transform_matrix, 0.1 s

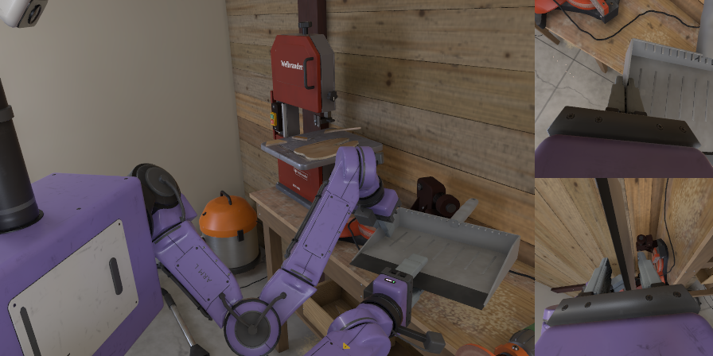R 537 360 235, 40 92 1, 0 1 -100, 47. L 472 508 245, 26 48 -84, 91 -40 5, 7. Camera 518 -371 714, -31 88 -37, 95 30 -7
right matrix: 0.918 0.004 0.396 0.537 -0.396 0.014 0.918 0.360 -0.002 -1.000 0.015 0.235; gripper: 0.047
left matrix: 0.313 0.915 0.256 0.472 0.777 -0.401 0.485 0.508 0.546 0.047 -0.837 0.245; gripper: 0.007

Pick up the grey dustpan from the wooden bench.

right matrix: 0.918 0.004 0.397 0.536 -0.397 0.014 0.918 0.360 -0.002 -1.000 0.014 0.236; gripper: 0.007
left matrix: 0.308 0.914 0.263 0.472 0.779 -0.401 0.482 0.508 0.546 0.056 -0.836 0.246; gripper: 0.000
